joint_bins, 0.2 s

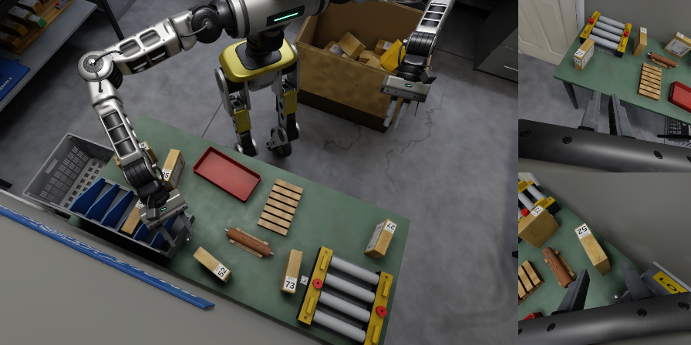R joints 35 85 -46 91 -88 34 -7, 512 -496 164, 70 10 -71, 14 -99 -1, 48. L joints 91 64 -85 120 -102 50 22, 490 156 284, 56 -47 -68, -64 -77 0, 14. Torso joints 440. Base. Camera 732 -399 987, -34 20 -92, 43 90 4

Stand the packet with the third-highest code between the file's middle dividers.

134 109 134 104 154 144 74 111 128 128 128 128 128 128 128 33 128 128 128 128
